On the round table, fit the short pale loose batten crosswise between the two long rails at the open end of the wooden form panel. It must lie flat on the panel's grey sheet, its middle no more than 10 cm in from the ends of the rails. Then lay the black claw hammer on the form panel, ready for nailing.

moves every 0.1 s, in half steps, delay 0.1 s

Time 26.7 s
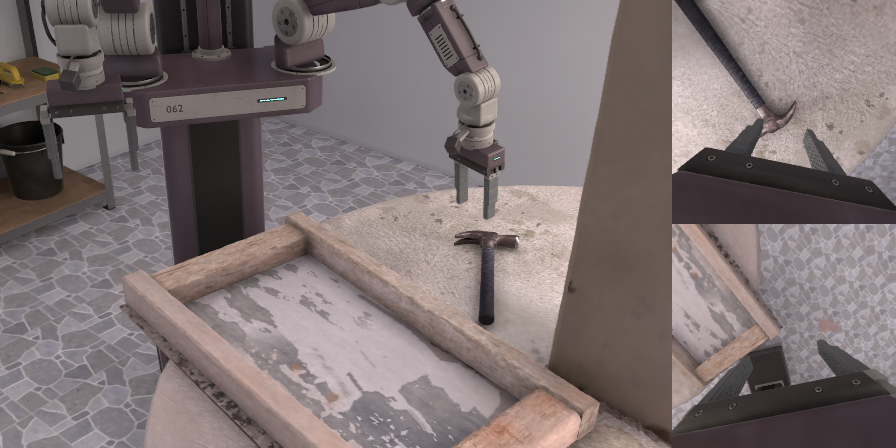C529 R404637537500600500405500469110e398549597 L575684600508600506441500580069e531575628

L506492493482472520500
L506492493482472518500
L506494493479472517500
L506496493479472517500
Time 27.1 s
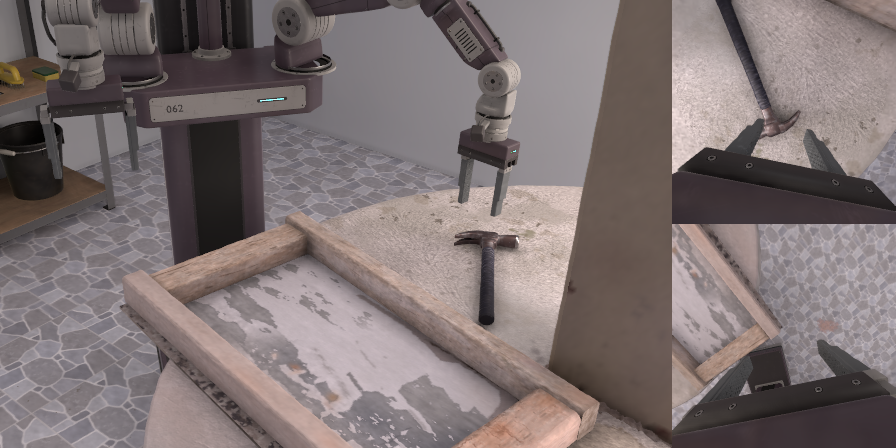C529 R404637537500600500405500469110e398549597 L576683598494600493425501567069e536577632

L507496491478472515500
L507496491478472515500
L507498491477472514500
L509498490477472512500
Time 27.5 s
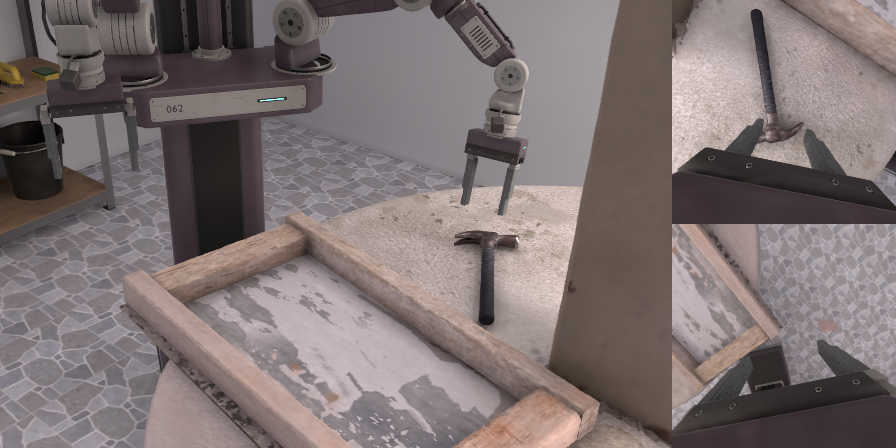C529 R404637537500600500405500469110e398549597 L578682596486596476413500550069e541580637

L511500489474472511500
L509502490474472511500
L508504488475474508500
L508506488478476505500
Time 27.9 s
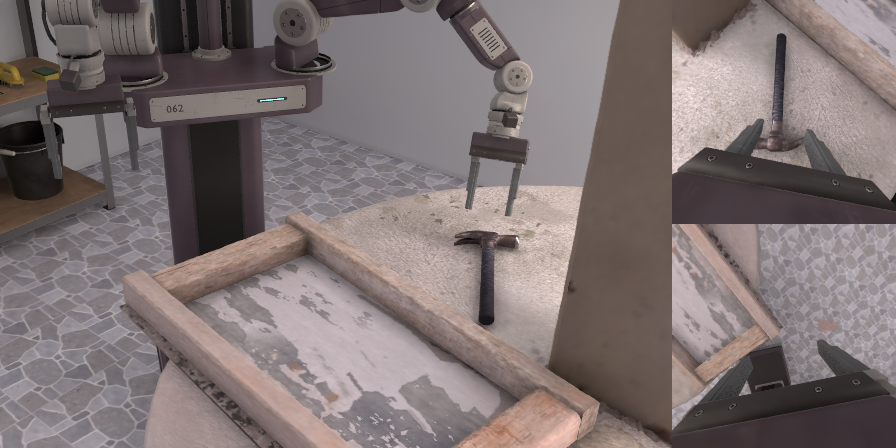C529 R404637537500600500405500469110e398549597 L580683593486589456405500531069e544582643

L506510489482480503500
L504512490486486503500
L502508495
hold
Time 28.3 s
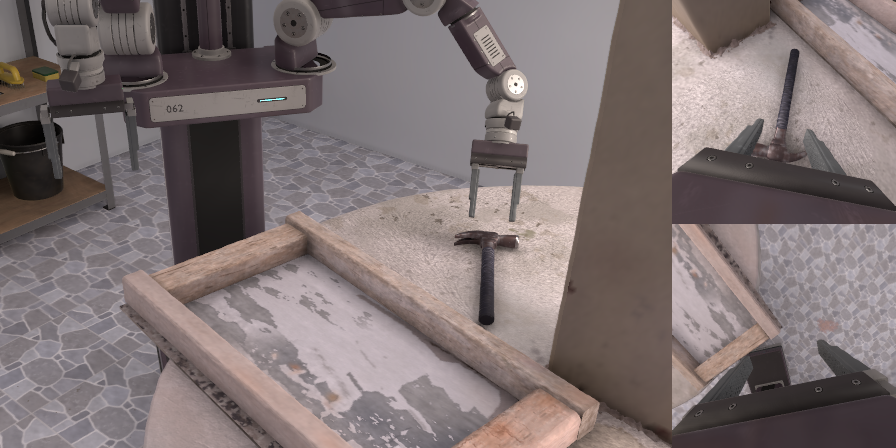C529 R404637537500600500405500469110e398549597 L581686591489583445402500519069e546584645

L498498501
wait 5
L496498502
hold
hold
hold
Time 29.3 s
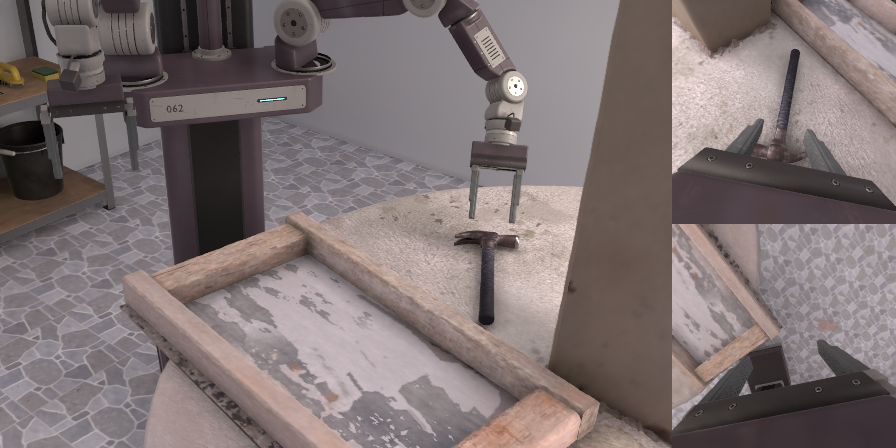C529 R404637537500600500405500469110e398549597 L581686591489582444402500519069e547585645

L497518493500498500484
L495538483
L493554473497498499500
L492560471497498499500
L495554476
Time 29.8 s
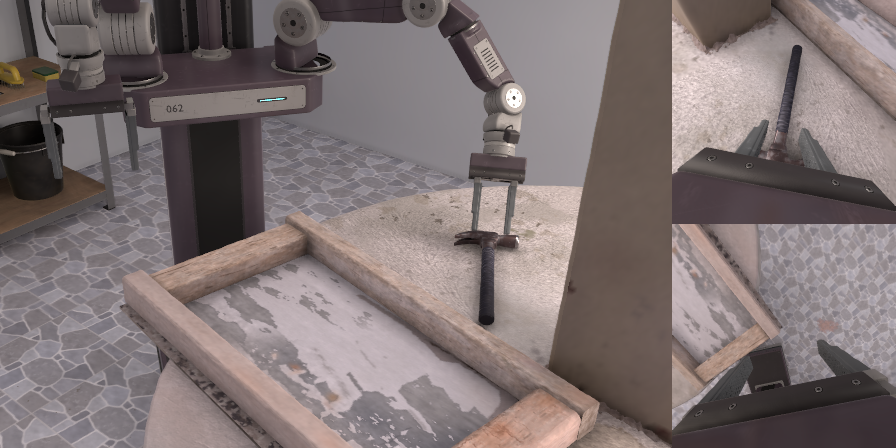C529 R404637537500600500405500469110e398549597 L581693587490582444402500518053e547591643

L496540484
L497520493
L497506499
L498498501
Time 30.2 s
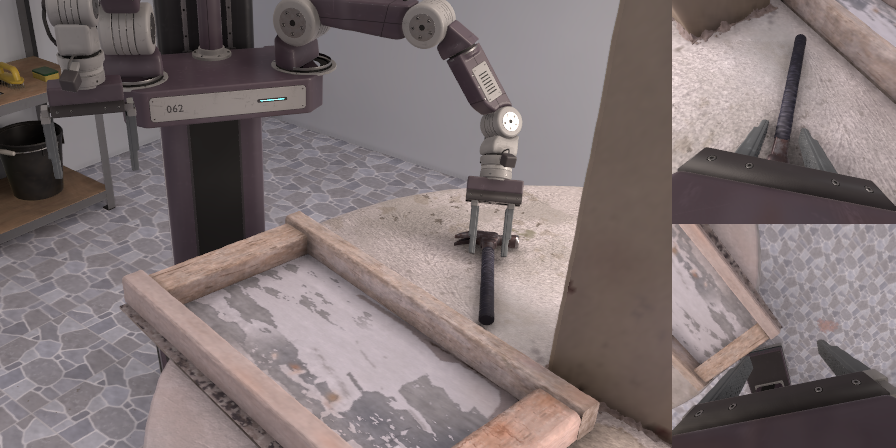C529 R404637537500600500405500469110e398549597 L580702583490582444402500518053e548599640

L498498501500498500460
L498498501500498500460
L498498501500500500460
L498496501500500500460
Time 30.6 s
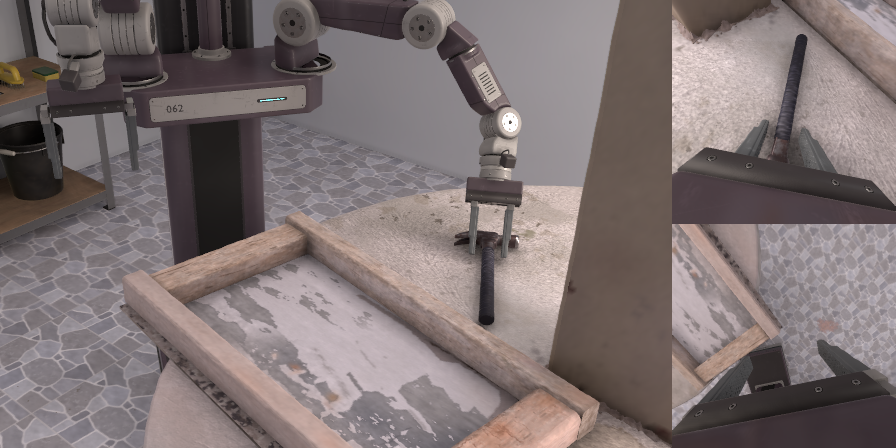C529 R404637537500600500405500469110e398549597 L580702583491582444401500517035e547599640

L496496502498500501476
hold
hold
L498496501500500500500
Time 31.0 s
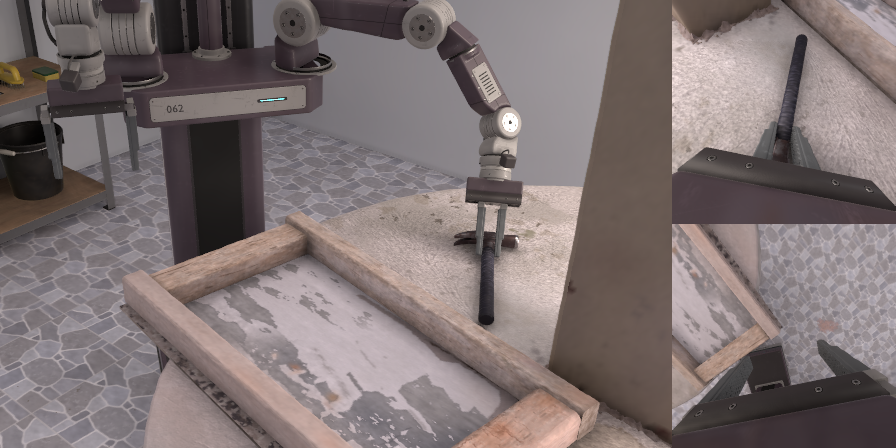C529 R404637537500600500405500469110e398549597 L580702583491582443401500517025e548599640

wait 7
L497474499
L496450495
L491424484500498500500
L482410473
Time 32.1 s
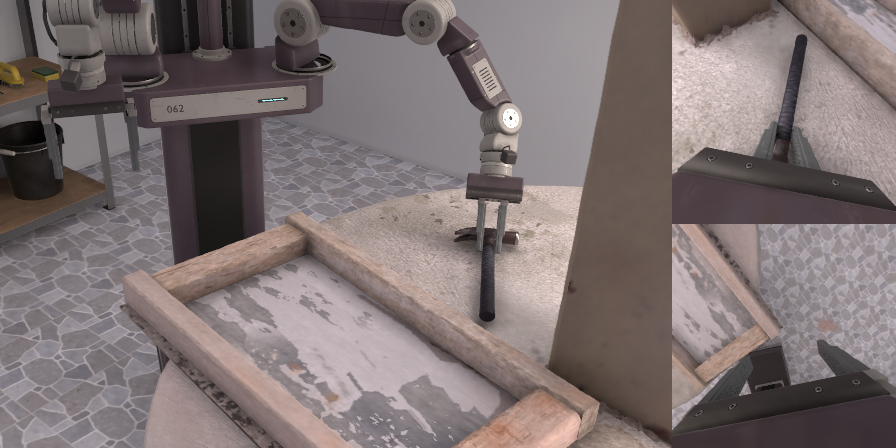C529 R404637537500600500405500469110e398549597 L580699583491582444401500516025e547595640

L473406455497496499500
L462412440497494499500
L453424428498494501500
L447434424498494501500
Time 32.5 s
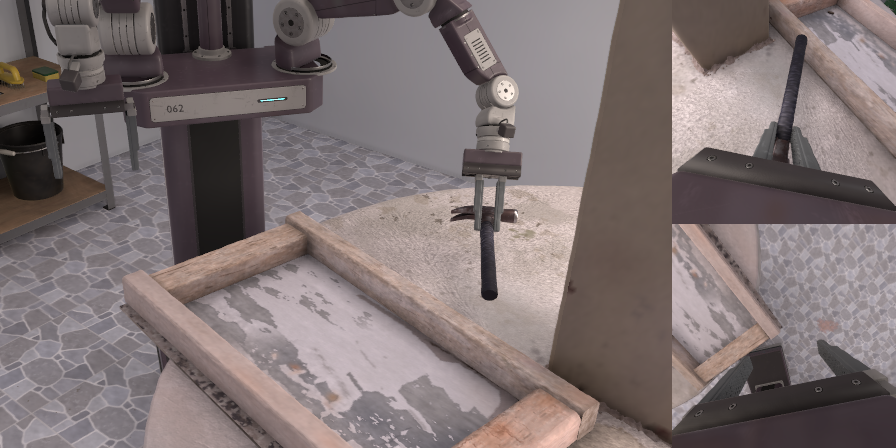C529 R404637537500600500405500469110e398549597 L575681574493582443401501513025e540580636

L442446422498492501500
L438456422498492501500
L432464420498492501500
L429470421498492501500
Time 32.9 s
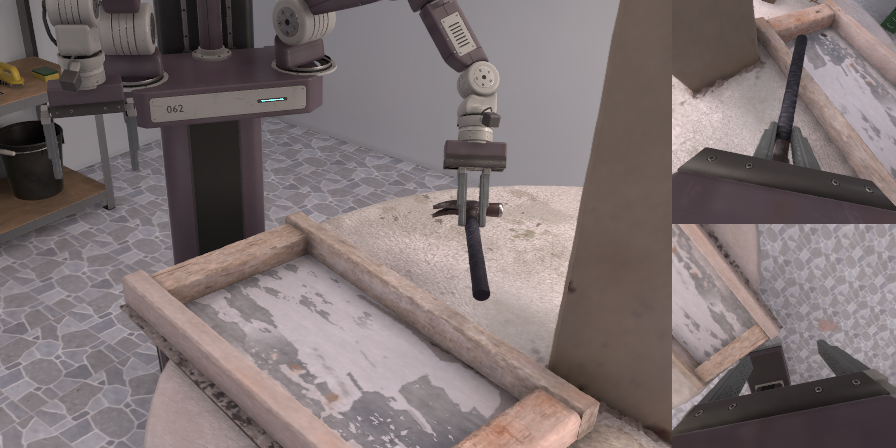C529 R404637537500600500405500469110e398549597 L564671557497582443400500506025e530572628

L425478423497492499500
L424486425499492498500
L421492429500492500500
L417498430498492501500
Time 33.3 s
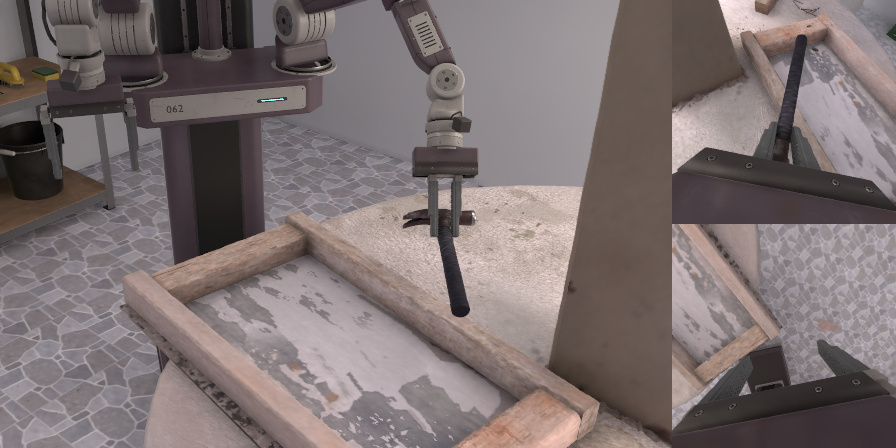C529 R404637537500600500405500469110e398549597 L549668540501582443400501499025e519571620

L419506434498490501500
L419512438498492501500
L425516444498492501500
L431520453498494501500
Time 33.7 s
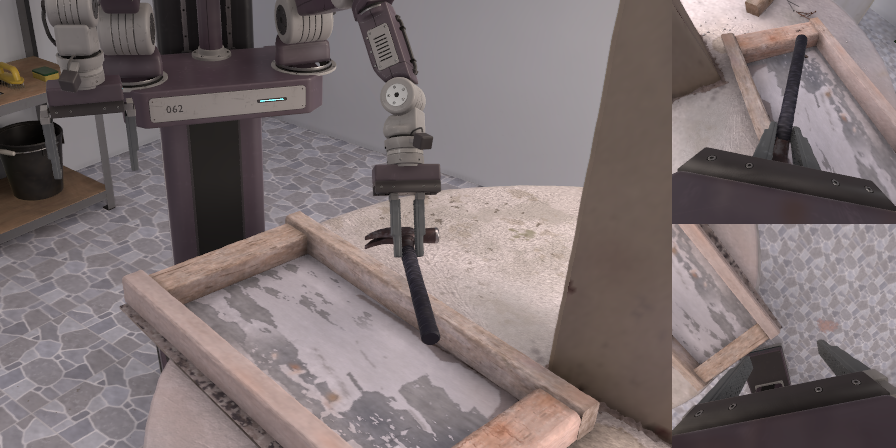C529 R404637537500600500405500469110e398549597 L532670526505582443400500492025e508574611

L438524460498494501500
L443526467497494499500
L447532470499494498500
L447540470500496500500
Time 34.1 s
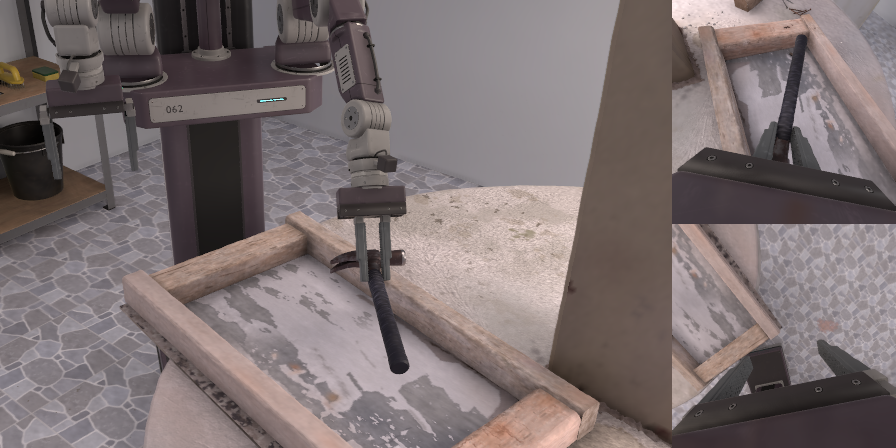C529 R404637537500600500405500469110e398549597 L518676517508582443401500487025e500582605

L448554474500496500500
L450566477498494501500
L462568485
L474564494498498501500
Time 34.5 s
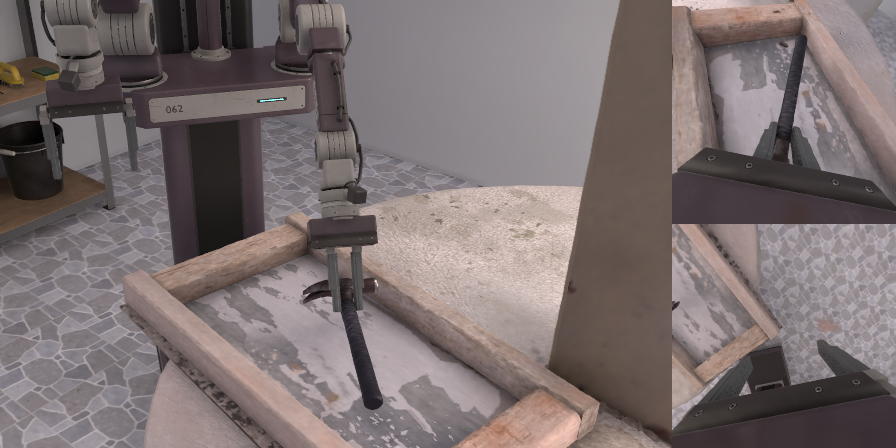C529 R404637537500600500405500469110e398549597 L507688510510582444401501483025e493595600

L487548501
L497532503
L502512504
hold
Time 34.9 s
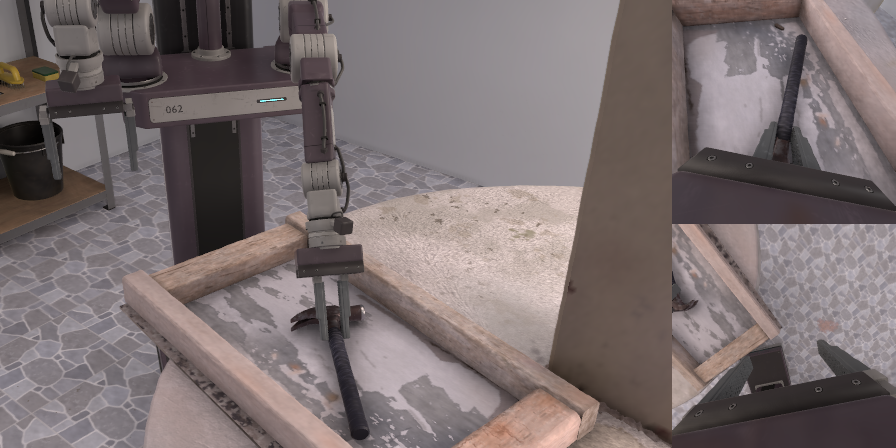C529 R404637537500600500405500469110e398549597 L504700509510582443402500483025e491607599

hold
hold
L500494504
hold
hold
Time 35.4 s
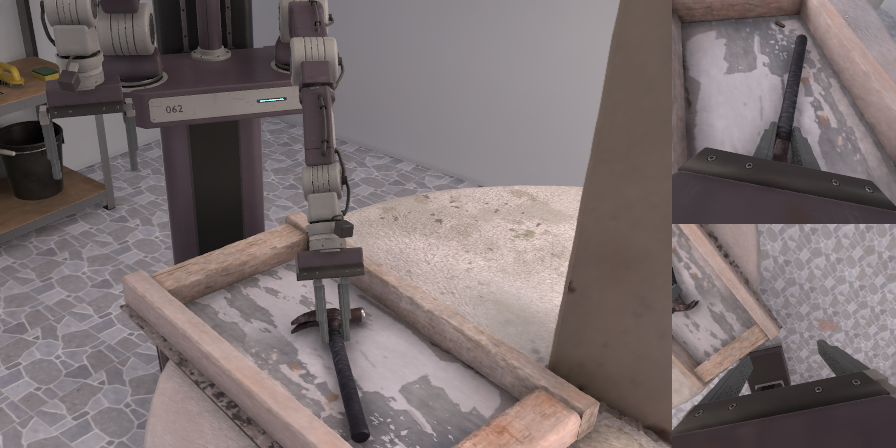C529 R404637537500600500405500469110e398549597 L504701509510582443402500482025e491607599

L501496502500500500540
L501494502
hold
L500490504
